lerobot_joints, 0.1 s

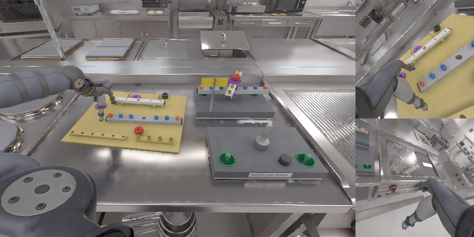R joints 126 69 -81 108 -88 98 -140, 458 -329 350, 0 0 -100, 100 0 0, 96, tips 15 -12 123, 21 106 124, 4 106 125, -13 107 122, -28 104 102. L joints 68 112 -80 100 79 -45 30, 360 665 64, 0 0 -100, -84 -54 0, 96, tips 15 12 123, 23 -101 126, 6 -106 125, -10 -40 66, -21 -39 59. Torso joints 677. Base. Head 41 39. Camera 114 57 499, 58 51 -64, 66 -75 0
{"right_j1.pos": 126.1, "right_j2.pos": 68.6, "right_j3.pos": -81.1, "right_j4.pos": 108.3, "right_j5.pos": -87.8, "right_j6.pos": 97.8, "right_j7.pos": -140.2, "right_grip.pos": 100, "right_thumb_x.pos": 14.9, "right_thumb_y.pos": -12.0, "right_thumb_z.pos": 123.1, "right_index_x.pos": 21.1, "right_index_y.pos": 105.6, "right_index_z.pos": 124.2, "right_middle_x.pos": 3.9, "right_middle_y.pos": 106.3, "right_middle_z.pos": 125.3, "right_ring_x.pos": -12.6, "right_ring_y.pos": 106.7, "right_ring_z.pos": 121.6, "right_little_x.pos": -28.1, "right_little_y.pos": 104.4, "right_little_z.pos": 102.2, "left_j1.pos": 67.8, "left_j2.pos": 112.4, "left_j3.pos": -80.0, "left_j4.pos": 100.3, "left_j5.pos": 78.7, "left_j6.pos": -44.6, "left_j7.pos": 29.7, "left_grip.pos": 100, "left_thumb_x.pos": 15.1, "left_thumb_y.pos": 12.3, "left_thumb_z.pos": 122.9, "left_index_x.pos": 23.0, "left_index_y.pos": -100.9, "left_index_z.pos": 125.8, "left_middle_x.pos": 6.1, "left_middle_y.pos": -106.4, "left_middle_z.pos": 125.1, "left_ring_x.pos": -9.9, "left_ring_y.pos": -39.8, "left_ring_z.pos": 65.9, "left_little_x.pos": -21.2, "left_little_y.pos": -39.3, "left_little_z.pos": 59.3, "t1.pos": 677.1, "forward.pos": 0.0, "left.pos": 0.0, "turn_left.pos": 0.0, "pan.pos": 41.4, "tilt.pos": 39.5}

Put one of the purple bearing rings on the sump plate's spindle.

{"right_j1.pos": 126.1, "right_j2.pos": 68.5, "right_j3.pos": -81.1, "right_j4.pos": 108.3, "right_j5.pos": -87.8, "right_j6.pos": 97.8, "right_j7.pos": -140.1, "right_grip.pos": 100, "right_thumb_x.pos": 14.9, "right_thumb_y.pos": -12.0, "right_thumb_z.pos": 123.1, "right_index_x.pos": 21.1, "right_index_y.pos": 105.6, "right_index_z.pos": 124.3, "right_middle_x.pos": 3.9, "right_middle_y.pos": 106.3, "right_middle_z.pos": 125.3, "right_ring_x.pos": -12.6, "right_ring_y.pos": 106.7, "right_ring_z.pos": 121.6, "right_little_x.pos": -28.2, "right_little_y.pos": 104.3, "right_little_z.pos": 102.2, "left_j1.pos": 68.0, "left_j2.pos": 110.3, "left_j3.pos": -78.8, "left_j4.pos": 93.5, "left_j5.pos": 83.3, "left_j6.pos": -45.3, "left_j7.pos": 22.8, "left_grip.pos": 84, "left_thumb_x.pos": 15.1, "left_thumb_y.pos": -3.7, "left_thumb_z.pos": 123.9, "left_index_x.pos": 24.0, "left_index_y.pos": -92.9, "left_index_z.pos": 124.8, "left_middle_x.pos": 6.1, "left_middle_y.pos": -94.4, "left_middle_z.pos": 125.1, "left_ring_x.pos": -10.0, "left_ring_y.pos": -39.5, "left_ring_z.pos": 66.5, "left_little_x.pos": -20.9, "left_little_y.pos": -39.5, "left_little_z.pos": 59.4, "t1.pos": 677.1, "forward.pos": 0.0, "left.pos": 0.0, "turn_left.pos": 0.0, "pan.pos": 41.4, "tilt.pos": 39.5}
